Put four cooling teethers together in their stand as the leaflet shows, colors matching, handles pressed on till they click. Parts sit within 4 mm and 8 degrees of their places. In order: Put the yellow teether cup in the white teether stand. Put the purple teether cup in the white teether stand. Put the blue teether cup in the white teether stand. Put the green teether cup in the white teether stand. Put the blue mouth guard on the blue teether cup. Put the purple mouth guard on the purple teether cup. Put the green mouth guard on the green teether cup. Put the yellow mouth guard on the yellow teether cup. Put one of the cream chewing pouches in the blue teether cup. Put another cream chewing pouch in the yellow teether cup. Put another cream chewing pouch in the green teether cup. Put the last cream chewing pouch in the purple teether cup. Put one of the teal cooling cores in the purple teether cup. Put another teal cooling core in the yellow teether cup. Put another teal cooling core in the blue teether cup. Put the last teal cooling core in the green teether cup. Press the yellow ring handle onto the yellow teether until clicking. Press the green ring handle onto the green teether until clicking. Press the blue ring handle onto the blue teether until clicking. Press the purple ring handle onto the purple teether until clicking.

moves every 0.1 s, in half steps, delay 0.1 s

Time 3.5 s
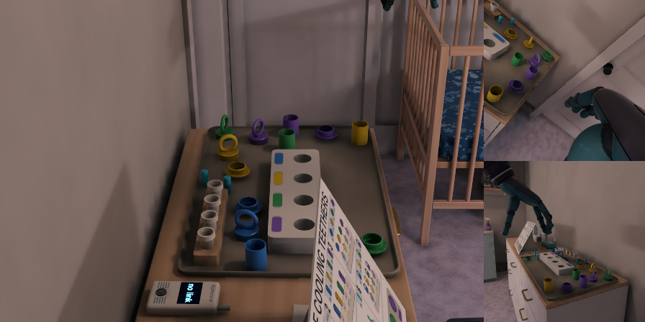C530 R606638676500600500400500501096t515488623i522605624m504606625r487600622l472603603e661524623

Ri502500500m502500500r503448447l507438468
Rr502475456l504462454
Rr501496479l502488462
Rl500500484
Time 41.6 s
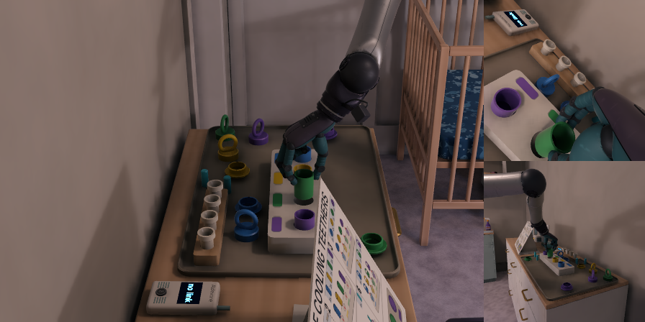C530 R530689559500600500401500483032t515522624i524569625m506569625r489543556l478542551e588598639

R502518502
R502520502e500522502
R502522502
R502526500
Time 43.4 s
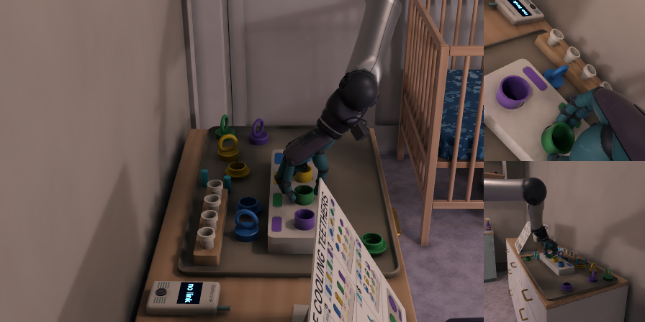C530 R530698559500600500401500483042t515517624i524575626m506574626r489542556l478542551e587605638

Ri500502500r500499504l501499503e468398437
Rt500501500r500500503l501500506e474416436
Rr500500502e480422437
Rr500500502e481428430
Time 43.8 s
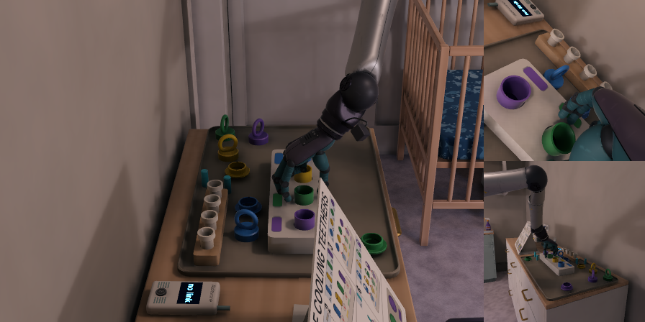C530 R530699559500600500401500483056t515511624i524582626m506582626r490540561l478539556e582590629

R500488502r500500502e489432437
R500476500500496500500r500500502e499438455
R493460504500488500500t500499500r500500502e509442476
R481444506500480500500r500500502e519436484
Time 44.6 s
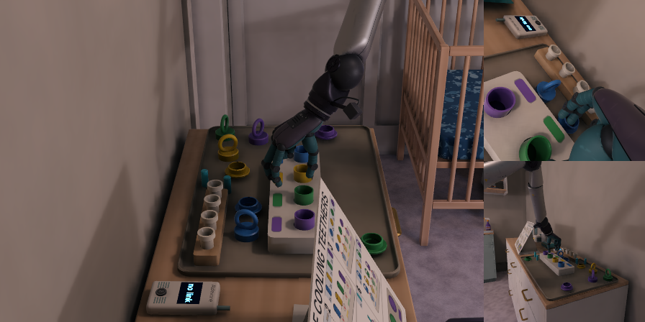C530 R523689561500600500406500467056t515511624i524582626m506582626r490540566l479539559e583568614

R407528522498460500500
R422538519500464500500
R446538514500472500500
R467534509500478500500
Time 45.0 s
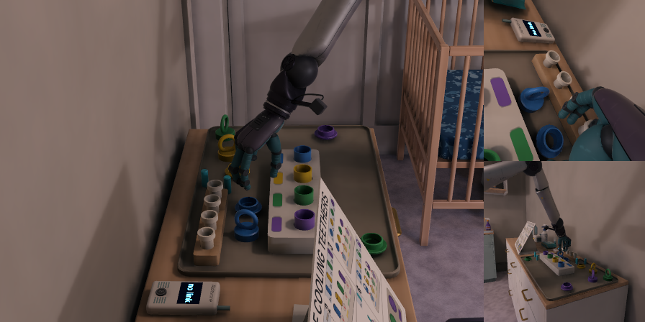C530 R508692564500600500415500447056t515511624i524582626m506582626r490540566l479539559e578572604

R485524507
R495512503
hold
hold
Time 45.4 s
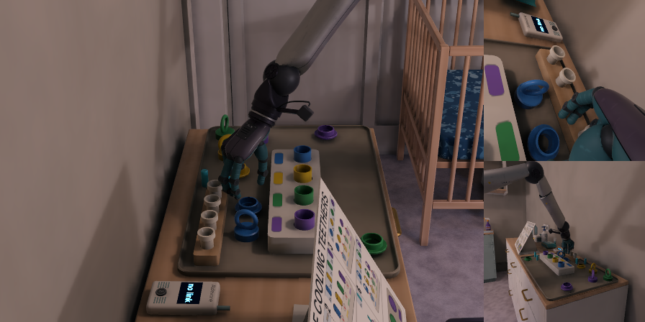C530 R502698565501600500422501437056t515511624i524582626m506582626r490540566l479539559e575578603

hold
R502508500500498502500
R502518500
R502528500
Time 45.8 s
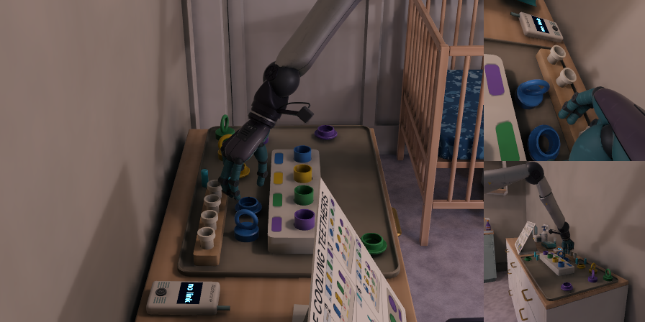C530 R501699565500600500423500436056t515511624i524582626m506582626r490540566l479539559e575579603

R502534502
R502532502
R502526502
R502518500
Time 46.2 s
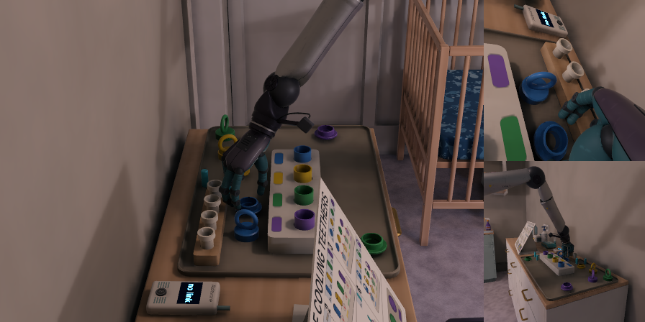C530 R501705565500600500423500436056t515511624i524582626m506582626r490540566l479539559e574584604

R502510500t500505500i500495500m500495500
R502506502
R502502502i500495500m501495500
Rt500504500i500494500m501494500
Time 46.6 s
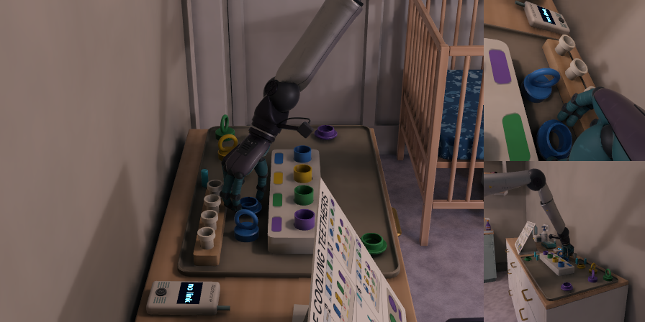C530 R501707565500600500423500436048t515515624i524578626m506578626r490540566l479539559e573587604

Rt500504500i500494500m500494500
Rt500504500i500494500m500498500
Rt500499500i500494500m500501500
Ri500496500
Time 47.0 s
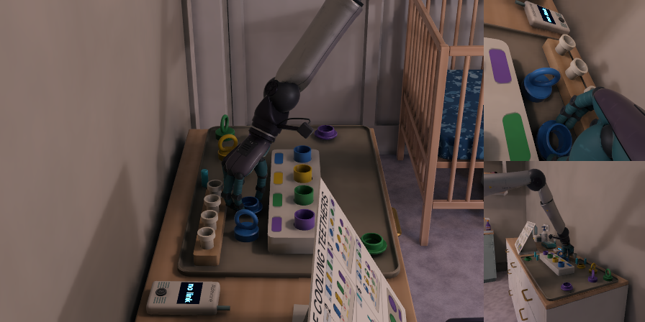C530 R501707565500600500423500436040t515517625i524571626m506574626r490540566l479539559e573587605

Rt501508499i499495499m500495499r500500499
Rt501510499m500494499r500501498l500500498
Rt501512498i499495498m500493498r500500497
Ri499492498m500495498r500500497l501500497
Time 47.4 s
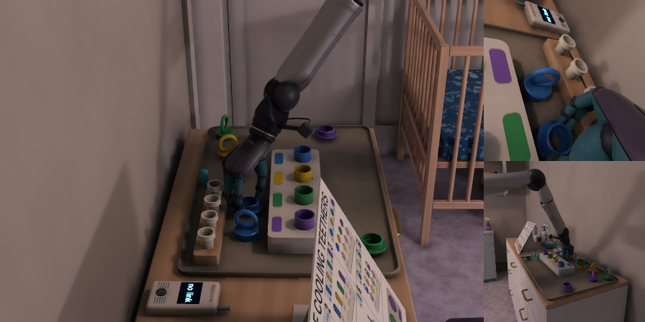C530 R501707565500600500423500436037t515519624i524570626m506571625r490540565l479539559e573587605

Rt501512498i499491498m500494498r500500497
R502486500t501513498i499491498r500500497l501501498
R502472502t501515498i499491498r500500497l500500498
R505448505498504500500t501516497i499491498l500500498
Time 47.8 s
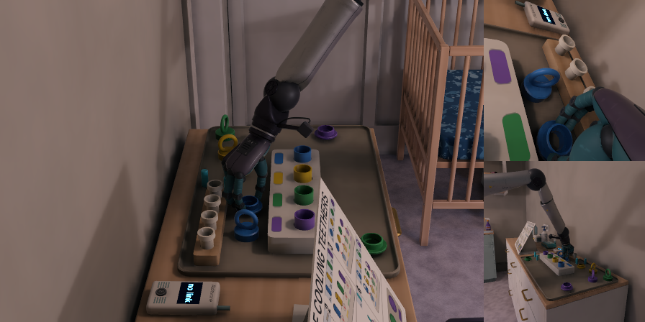C530 R501706565500600500423500436035t514519624i524569625m507570624r490540561l479540556e573586605

R513432512498510500500m499494499r500501497l500500498
R528422533500520500500
R546422553500526500500t502516497r500501498l500501498
R561432573500530500500t502518497i499490498m500493498r500501498l500501498
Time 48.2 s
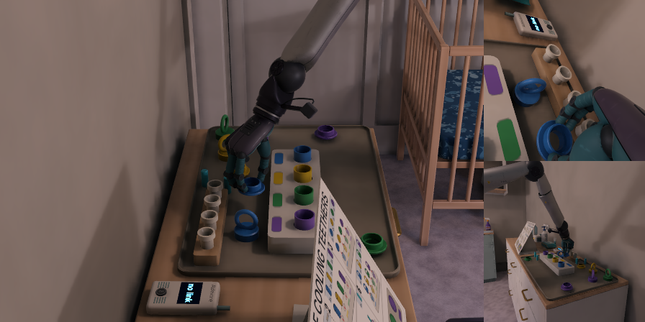C530 R504694568499600500418500442035t514519624i524569625m506570625r490541558l479540553e576576606

R569442583500530500500t503520495i498489497m500492497
R574456588500530500500t503522495i498487497m500491497l500501499
R577466590500530498500r499501499
R579478591500532498500e573482601
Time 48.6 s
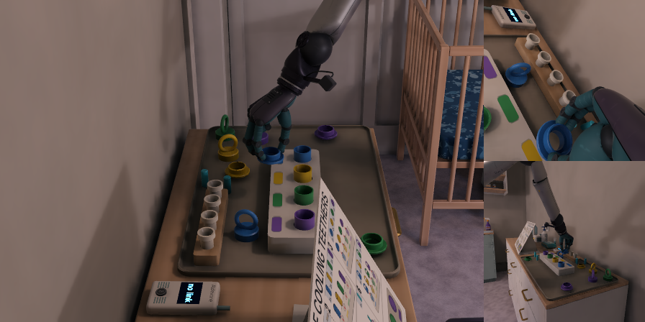C530 R516685583499600500409499459034t514520624i524569626m506570625r490542556l478541551e587564620

R579486591500530500500r499501499e577496600
R573496583500528500500e571508593
R562504571500524500500e561514573
R543512548500518498500t502515497i499491498m500494498r500501500e540520553
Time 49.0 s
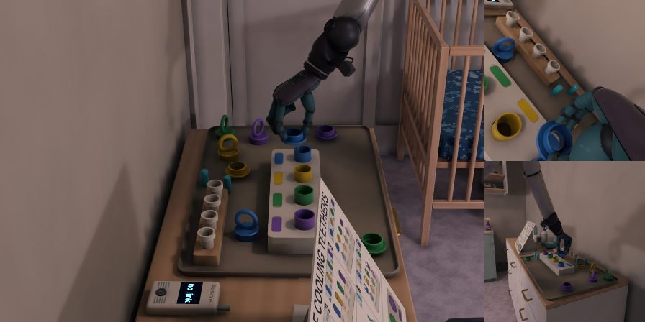C530 R529683598499600500403499476034t514520624i524569626m506570625r489543556l478542551e600563638

R527518531500512498500e522524536
R516514515500506500500e508518519
R508508507t501515497e501508506
Re500502500
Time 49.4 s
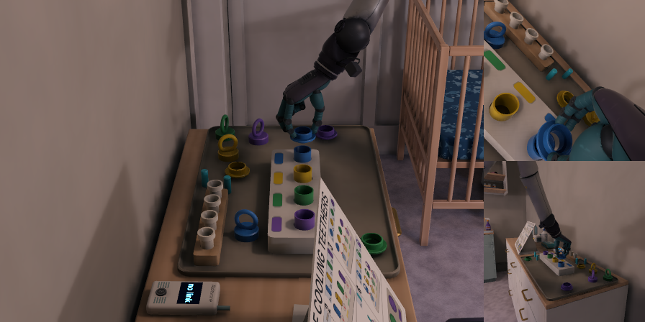C530 R533685604499600500402499483035t515519624i524569626m506570625r490543556l478542551e606566646

hold
hold
R503508493513500503500
R501518487524500507500
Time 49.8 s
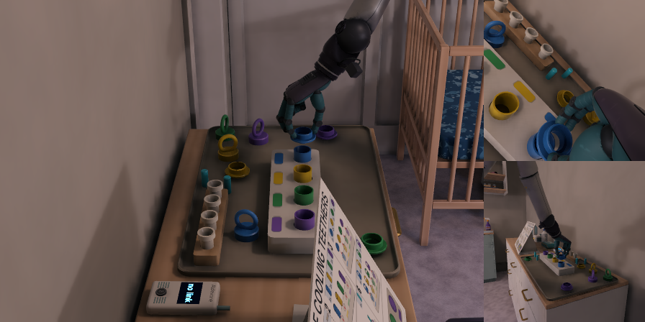C530 R533686604499600500401499483035t514519624i524569626m506570625r490543556l478542551e606567646

R503524485528500506500
R502524489524500505500e472530492
R503518493515500503500e481524496
R503514495e490520502
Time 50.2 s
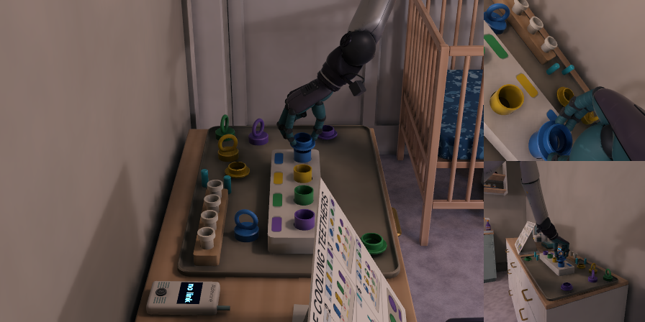C530 R533690603496599515402499483035t514519624i524569626m506570625r490543556l478542551e602570645

R503506495e494510499
R503504495498500500500e498506500
R502502500490500500500e508506510
R501502504481500498500
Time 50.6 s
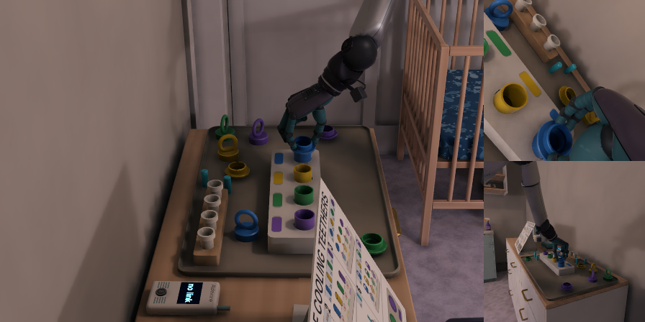C530 R533691602495599516402498483035t514519624i524569626m506570625r490543556l478542551e600573645

R501502512474500495500
R501504514470500494500
R501504512479500496500
R501504506487500499500
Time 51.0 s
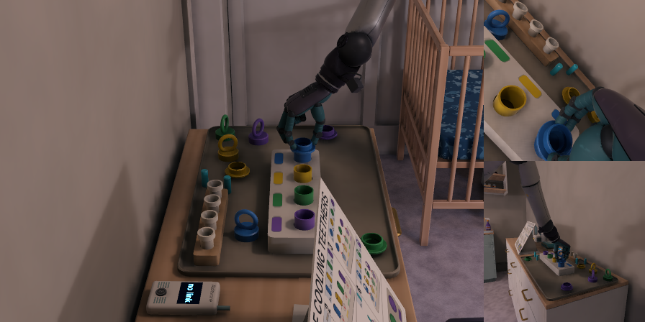C530 R533692603498600501401498483035t514519624i524569626m506570625r490543556l478542551e604574649

R500502502
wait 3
Rt501508499i499495499m500497499
R502496500t500501500i500499500m500499500
Rt500498500i500502500m500502500
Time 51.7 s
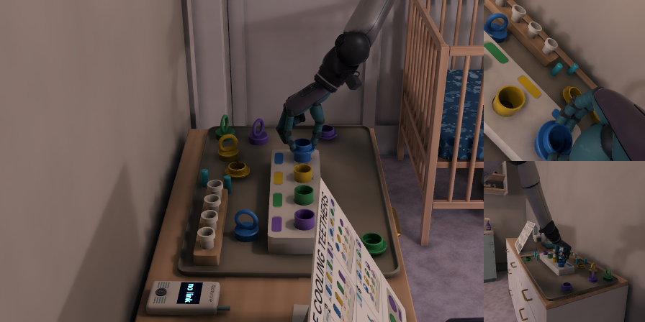C530 R533693604498600497401498483035t514519624i524569626m507570625r490543556l478542551e605575650

R502494500t500496500i500504500m500504500
R504486499t500491500i500514500m500512500r500499502l500499501
R505474505t501491500m500511500r500500504l500500503
R514462526t501496500i500509499r500499504l500499504
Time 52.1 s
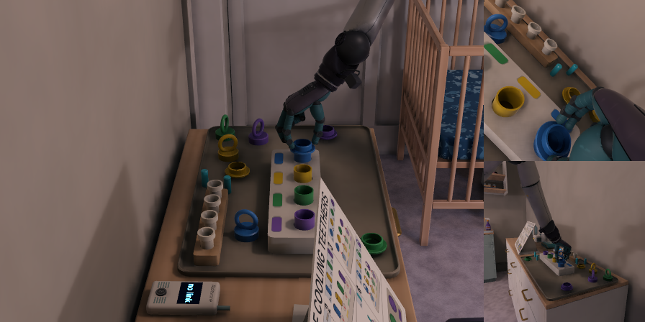C530 R533692604499600497401498483045t514514625i524574626m507575625r490543556l478542551e606574650

R523458552502500500500i500502499r500497504e540452506
R536468582t500502500r500497504l501498505
R545480603r500499504l501498503
R549496614502500498500r500501504l501499503
